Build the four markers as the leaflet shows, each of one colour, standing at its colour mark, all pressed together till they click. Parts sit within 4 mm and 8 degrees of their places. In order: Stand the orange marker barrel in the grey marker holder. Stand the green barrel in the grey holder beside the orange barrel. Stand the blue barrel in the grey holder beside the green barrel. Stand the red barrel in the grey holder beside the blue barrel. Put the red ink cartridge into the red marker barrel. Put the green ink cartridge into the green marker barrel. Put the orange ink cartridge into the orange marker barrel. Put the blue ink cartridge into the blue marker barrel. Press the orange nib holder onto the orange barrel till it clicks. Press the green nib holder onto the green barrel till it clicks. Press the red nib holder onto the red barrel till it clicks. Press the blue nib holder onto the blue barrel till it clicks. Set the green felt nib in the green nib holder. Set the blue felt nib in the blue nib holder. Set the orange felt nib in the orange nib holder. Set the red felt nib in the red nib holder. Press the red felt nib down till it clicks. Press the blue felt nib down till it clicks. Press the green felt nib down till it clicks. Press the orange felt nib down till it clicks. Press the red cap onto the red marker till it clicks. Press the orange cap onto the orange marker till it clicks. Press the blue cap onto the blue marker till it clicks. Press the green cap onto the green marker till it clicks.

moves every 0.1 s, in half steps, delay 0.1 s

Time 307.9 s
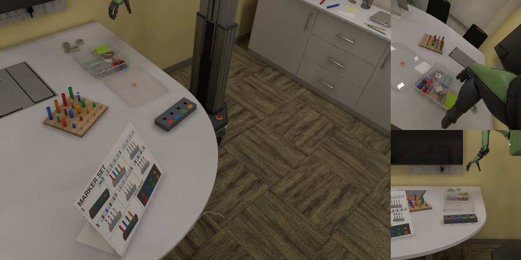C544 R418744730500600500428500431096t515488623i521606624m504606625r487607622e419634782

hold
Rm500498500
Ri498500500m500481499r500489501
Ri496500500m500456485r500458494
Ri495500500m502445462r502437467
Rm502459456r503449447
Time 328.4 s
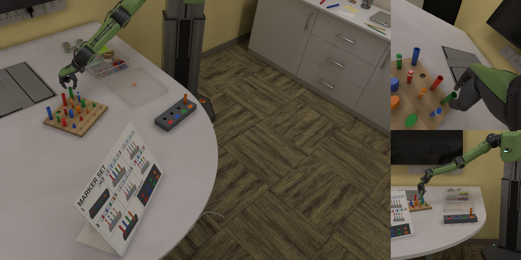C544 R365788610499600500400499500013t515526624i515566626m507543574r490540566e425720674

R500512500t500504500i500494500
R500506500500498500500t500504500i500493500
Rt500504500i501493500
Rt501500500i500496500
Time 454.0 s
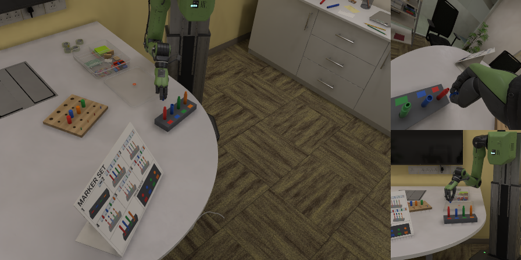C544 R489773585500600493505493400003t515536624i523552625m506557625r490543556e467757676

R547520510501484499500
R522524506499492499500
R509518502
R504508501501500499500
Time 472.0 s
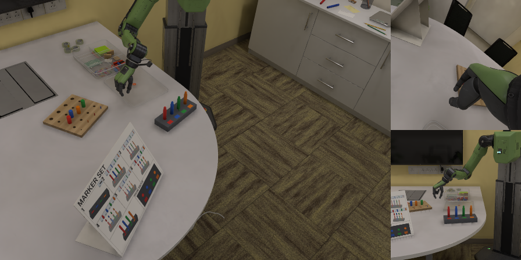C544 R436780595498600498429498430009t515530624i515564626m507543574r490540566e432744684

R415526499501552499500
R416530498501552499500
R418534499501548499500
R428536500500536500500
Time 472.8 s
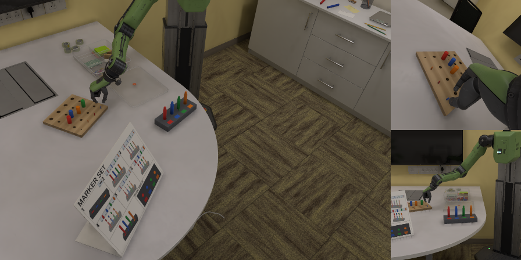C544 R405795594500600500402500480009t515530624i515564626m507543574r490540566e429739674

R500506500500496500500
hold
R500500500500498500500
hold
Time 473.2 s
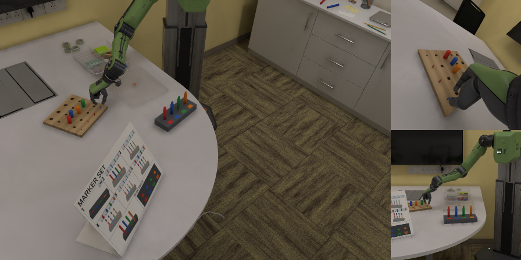C544 R404798594500600500403500477009t515530624i515564626m507543574r490540566e429740675

hold
hold
R504480501500512500500
R507458501500524500500
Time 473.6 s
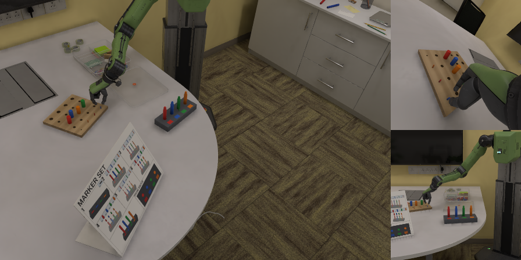C544 R404797595500600500403500476009t515530624i515564626m507543574r490540566e429740675

R510434501500534500500
R511422502500542500500
R511426502500538500500
R509440502501530499500
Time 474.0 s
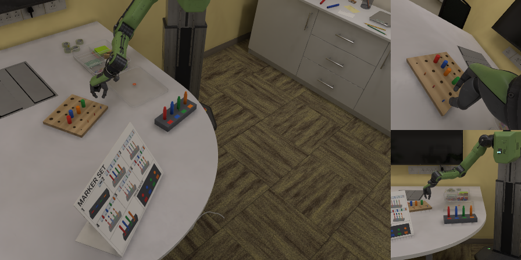C544 R406785595500600499400500500009t515530624i515564626m507543574r490540566e429738670

R504466501503516500500
hold
R500500503500502500500
hold
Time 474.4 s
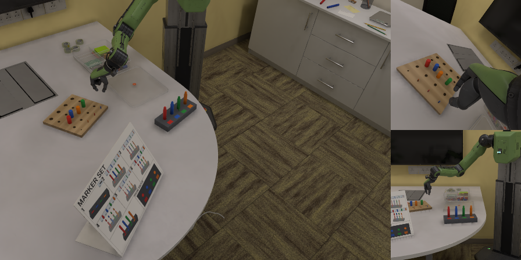C544 R407777595500600500401500514009t515530624i515564626m507543574r490540566e429736666

hold
hold
Rt499495501i500506501m499500504
Rt499483502i501519502m499504521
Rt499469501i503530501m497525542
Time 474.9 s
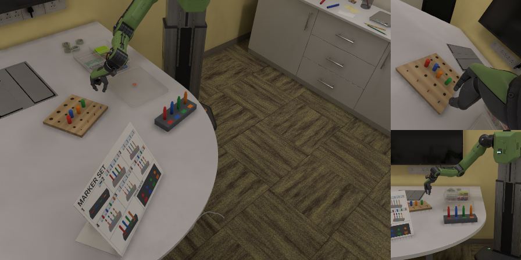C544 R407777595500600500401500515013t515527625i515568626m506543577r490540566e429736666

Rt500465498i505531498m498548545
Rt501474496i506523496m500557527
Ri506512497m503536508
Rm502519500
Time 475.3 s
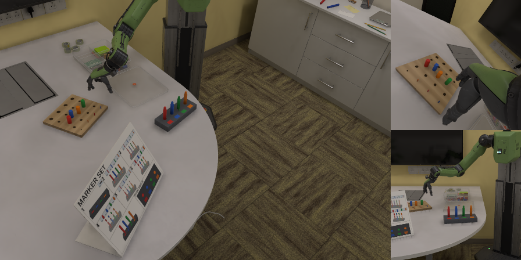C544 R407777595500600500401500515093t515491624i521603625m504595626r490540566e429736666

Rt500498500m501507500
hold
R507492501500498500500t500515502i500488501m500489500
R517480502500494500500t500517502i500485501
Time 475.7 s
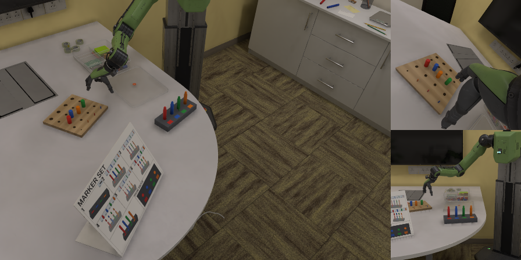C544 R407776595500600500401500515096t515488623i524605624m506606626r490540566e429736666

R533478505500482500500t500515501i500486501m500489500
R550488510500464500500t500510500i500489500m500489500
R559498512500452500500t500511500i500488500m500488500
R559504512500448500500t500512500i500490500m500488500
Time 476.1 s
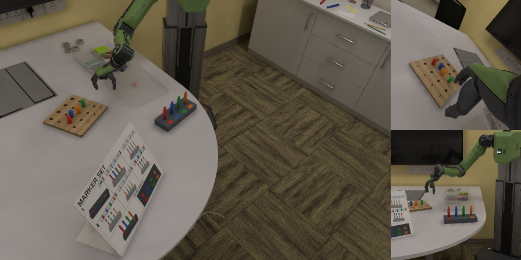C544 R416773597500600500400500495065t515507625i524586626m506589626r490540566e429737670

R559510509501448499500t500510500i500489500m500488500
R560514508501448499500t500508500i500495500m500493500
R559514509500452500500t500502500i500495500m500494500
R556514509500456500500t500499500i500498500m500499500
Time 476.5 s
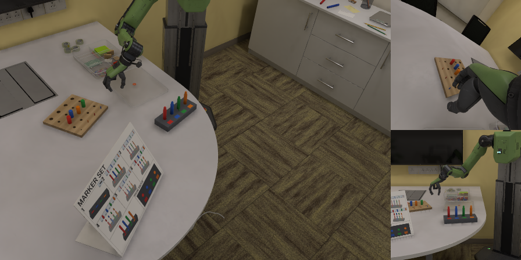C544 R428775599500600500410500457041t515519625i524575626m506576626r490540566e429741679

R542512507500468500500t500504499i500496499m500496499r500500499
R520506502500486500500t500502500i500499500m500498500r501500500
R507502498t500504499i500498499m500497499
Rt500499500i500501500m501500500r500500501
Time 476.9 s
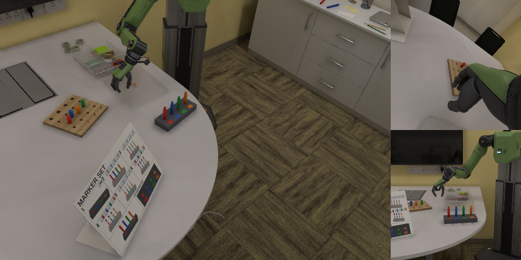C544 R435777600500600500420500440036t515521624i524572625m506573625r490540566e430743684

R501502501500500500500t500499500
R501500501
B498500504
B491500515
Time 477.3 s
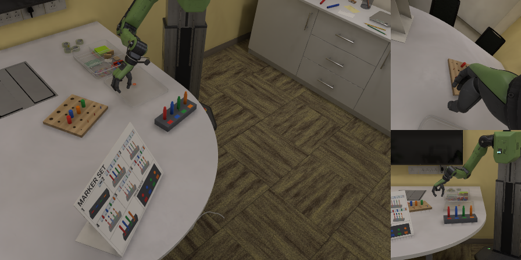C544 R435777601500600500420500440037t515521624i524572625m507573625r490540566e430743685

B481499531
R500498503 B473499546
R502496504 B466498556
R501498501 B461498564
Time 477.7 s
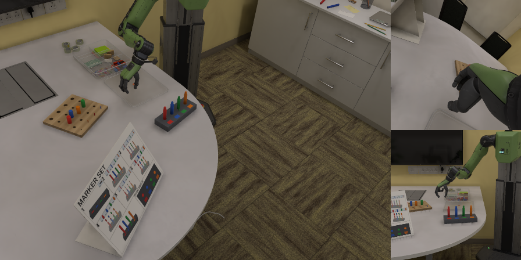C544 R447777601500600500427500432037t515521624i524572625m507573625r490540566e433744684

B458497569
R500500500 B458497569
B461498564
B466498555
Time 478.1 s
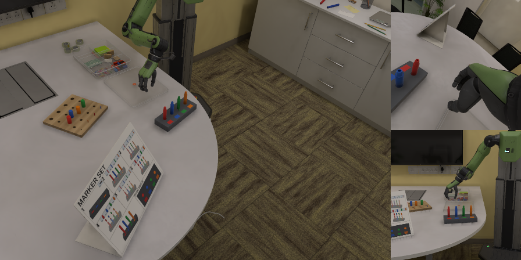C544 R469777607500600500442500418037t515521624i524572625m507573625r490540566e438744685

R501502499500500500500 B473499545
R500502497 B481499531
B491500515
R499502499 B499500503
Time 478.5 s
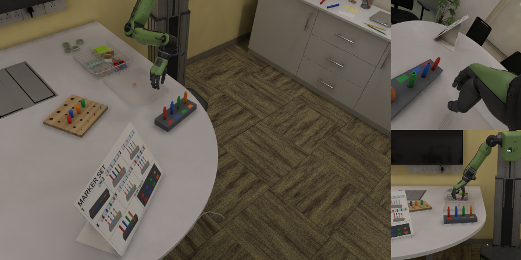C544 R480777613500600500453500412037t515521624i524572625m507573625r490540566e441744687

B506500499
B511500499
B515500500
B519500500
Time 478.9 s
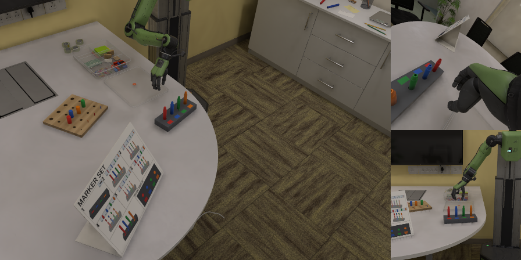C544 R481777610500600500452500412037t515521624i524572625m507573625r490540566e441743685

B524500500
B529500499
B533500499
B537500499
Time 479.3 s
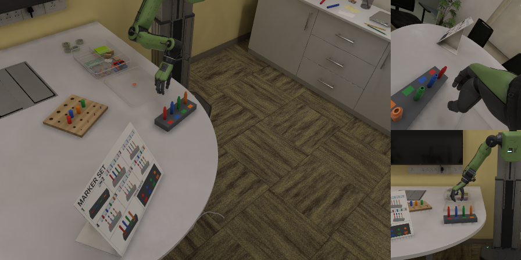C544 R488777601500600500452500412037t515521624i524572625m507573625r490540566e447743677

B541500499
B545500498
B549500498
B552500498
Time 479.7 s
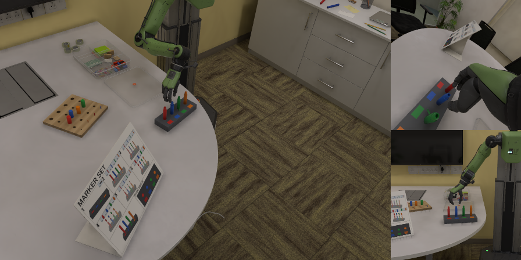C544 R498777586500600500452500412037t515521624i524572625m507573625r490540566e457743663

B556500497
B559500497
B561500497
B564499497
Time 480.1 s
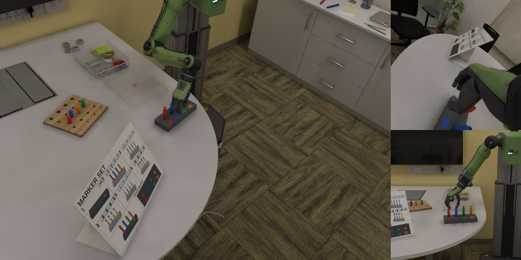C544 R511777566500600500451500413037t515521624i524572625m507573625r490540566e470743643

B566499497
B568500499
B570500499
B572500497
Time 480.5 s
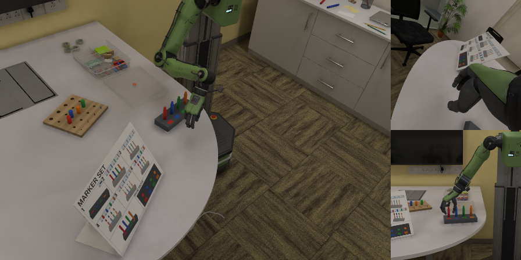C544 R526777542500600500450500413037t515521624i524572625m507573625r490540566e486743620

B573500497
B574500497
B574499496
B574499496
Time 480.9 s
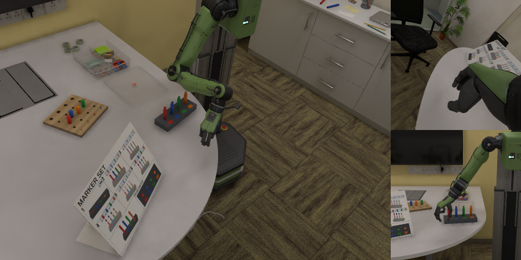C544 R543777515500600500450500414037t515521624i524572625m507573625r490540566e503743594

B574500498
B574500499
B574500497
B573500497
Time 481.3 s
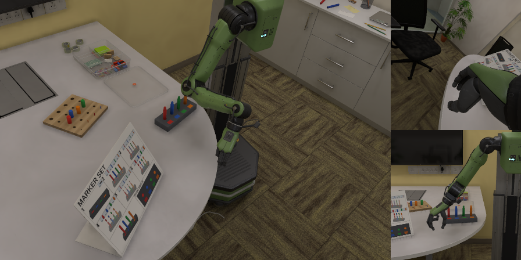C544 R559777488500600500449500414037t515521624i524572625m507573625r490540566e520743567

B571500497
B569500496
B567499496
B566500497
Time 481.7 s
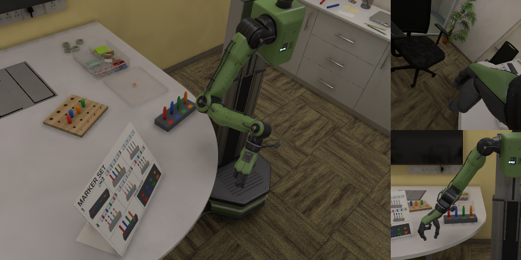C544 R574777462500600500448500415037t515521624i524572625m507573625r490540566e537743541

B564500499
B560500498
B557500497
B555500498
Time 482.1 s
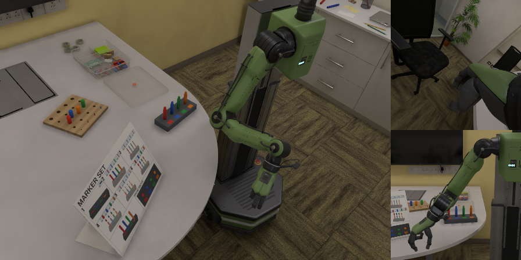C544 R588777438500600500447500415037t515521624i524572625m507573625r490540566e551743518

B552500498
B548500498
B543500498
B539500498
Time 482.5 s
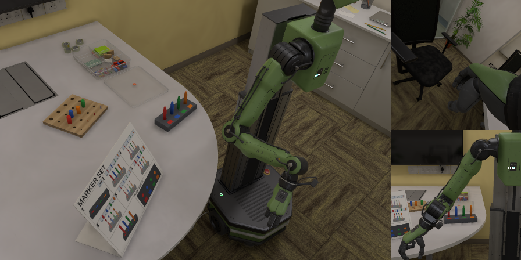C544 R599777419500600500447500415037t515521624i524572625m507573625r490540566e563743498

B536500498
B532500498
B527500498
B522500499
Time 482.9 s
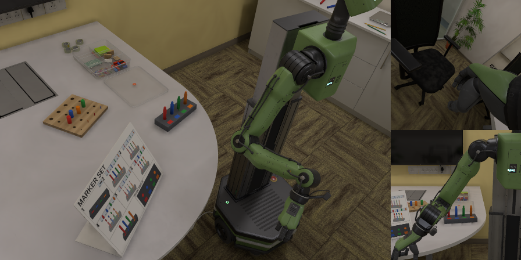C544 R606777407500600500446500416037t515521624i524572625m507573625r490540566e571743485

B518500499
B513500500
B508500500
B504500500
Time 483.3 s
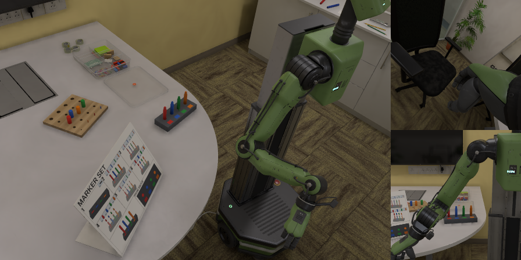C544 R609777401500600500446500416037t515521624i524572625m507573625r490540566e575743478

B501500497
B500500493
B500500486
B500500480
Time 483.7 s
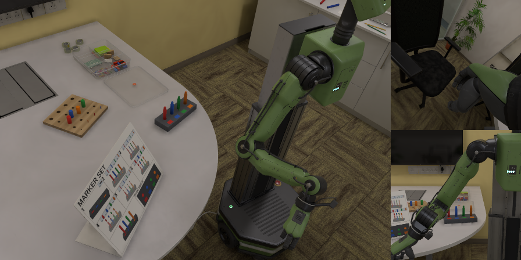C544 R608777401500600500445500416037t515521624i524572625m507573625r490540566e575743478

B500500474
B500500468
B500500462
R499500501 B500500457
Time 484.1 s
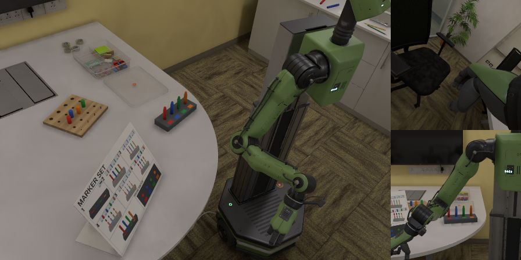C544 R595777404500600500438500421037t515521624i524572625m507573625r490540566e570743483

B500500452
B500500447
B500500442
B500500438
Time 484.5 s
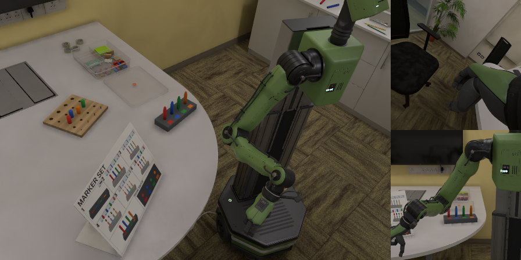C544 R575777413500600500427500432037t515521624i524572625m507573625r490540566e562743494

B500500434
B500500430
R499498501 B500500427
R499498501500502500500 B500500424
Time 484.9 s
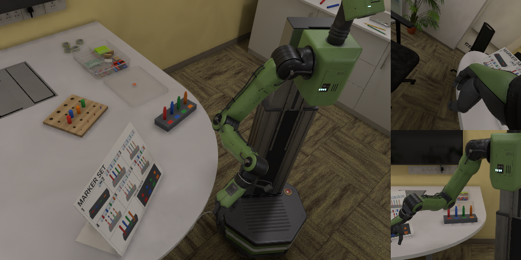C544 R549777429500600500414500448037t515521624i524572625m507573625r490540566e553743511

B500500421
B500499419
B500499418
B500499416
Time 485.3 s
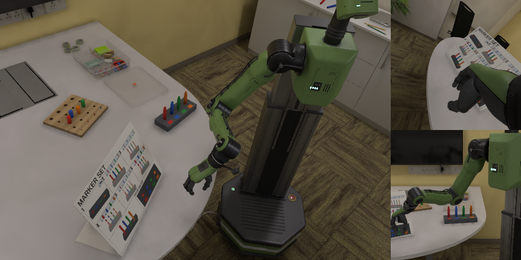C544 R524777455500600500404500471037t515521624i524572625m507573625r490540566e548743532

B500499415
B500499415
B500499416
B500499416
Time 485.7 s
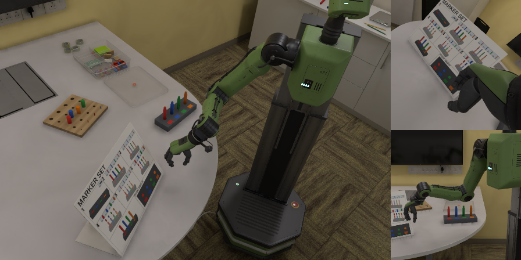C544 R505777487500600500400500497037t515521624i524572625m507573625r490540566e548743556

B500499417
B499499418
B499499420
B500499422
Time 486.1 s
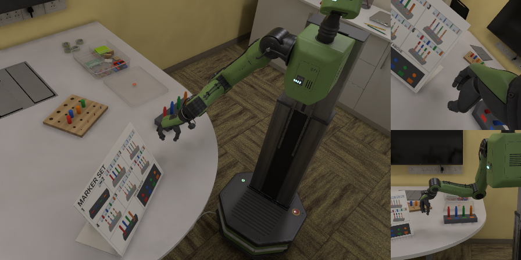C544 R495777523500600500402500522037t515521624i524572625m507573625r490540566e554743579

B500499426
B500499429
R500500500 B499499433
B499499437
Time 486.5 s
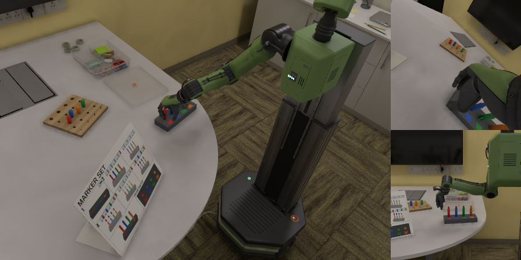C544 R494777556500600500410500543037t515521624i524572625m507573625r490540566e565743598

B499499441
B500499445
B500499450
B500499455
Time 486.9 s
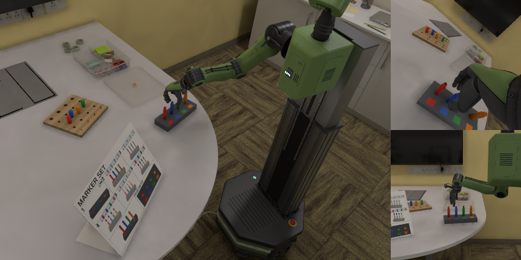C544 R499777582500600500419500558037t515521624i524572625m507573625r490540566e576743611

B499499461
R501498499500498500500 B499499467
B499499472
R499500499 B500499477
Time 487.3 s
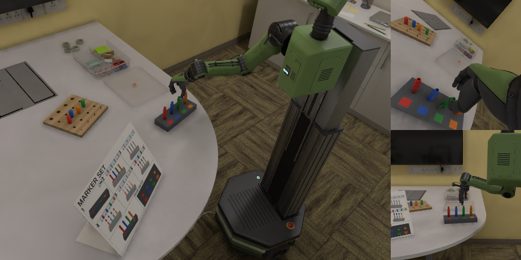C544 R504777597500600500425500567037t515521624i524572625m507573625r490540566e585743618

B500499484
R499500499 B500499491
hold
hold
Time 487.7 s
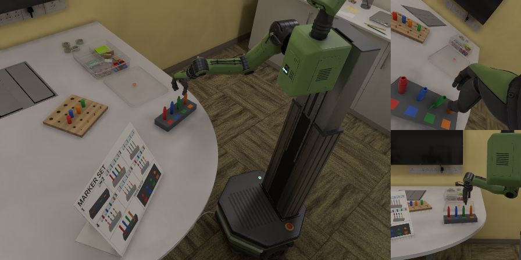C544 R506777603500600500428500570037t515521624i524572625m507573625r490540566e588743621

hold
R499498483500488500500t500502500m499499500r500500499 B500500500
R498500472500478500500t500507499i500498500m499497500r500500498
R500508476500482500500t500502500i500500501m500499500r500500499
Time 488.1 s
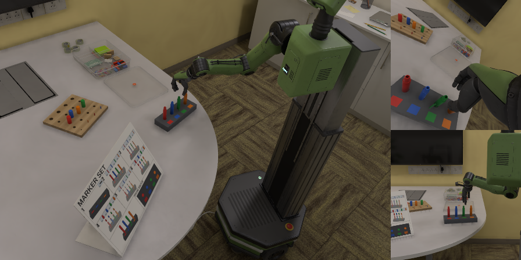C544 R506777601500600500424500565036t515522624i524572625m506572625r490540566e589744620

R501514487500488500500t500505499i500497500m500498500r500500499
R500514494500492500500t500498500i500499500m500499500r500500501
R499508499
hold
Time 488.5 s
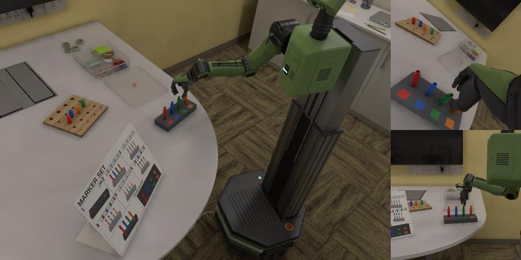C544 R506779598500600500419500559030t515525624i524570625m506570625r490540565e591745619

hold
Rm500501500
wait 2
Rt500499501i500502501m500499500
Rt500492502i499510502m499492496
Rt500480502i497523502m499476477
Rt501474500i496528499m500476462
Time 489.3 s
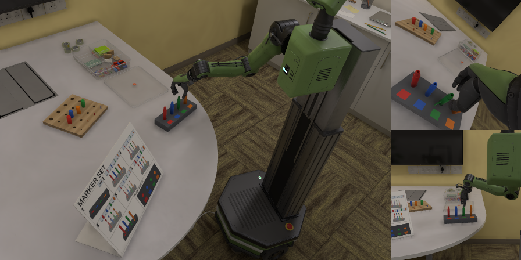C544 R506779598500600500419500559035t515521625i523574627m506568624r490540566e591745619

Rt500475497i495523496m501485461
Rt500484497i494512496m501497476
Rt500491498m500498490
Rm500499494
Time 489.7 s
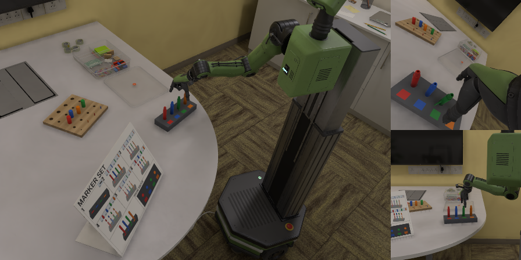C544 R506779598500600500419500559066t515492624i518603625m506544580r490540566e591745619

hold
Rt500507501i500497501
R503490503504494498500t500511501i500488500
R505480507510488498500t500514501
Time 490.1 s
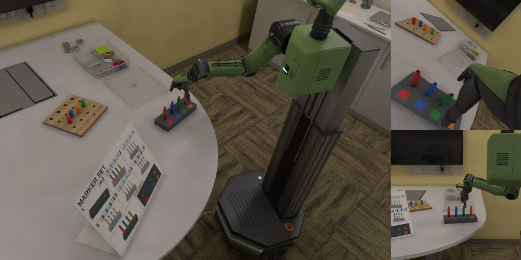C544 R506779598500600500419500559068t515490624i515602625m506543575r490540566e591745619

R503478508517474496500t500512500i500490499
R503484505522460493500t500512500i500489500
R504488504526454491500t500512500i500486500
R504488504527454494500t500512500i500487500
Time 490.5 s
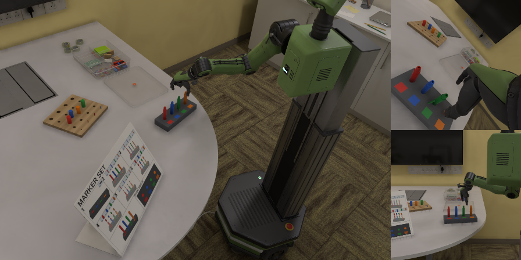C544 R507775600502599513409497542044t515506624i515587625m506543575r490540566e591744622

R506486505524460494500t500511500i500488500
R506482508524468494500t500509500i500489500
R505488507514482496500t500509500i500488500
R501496501504494498500t500510500i500492500
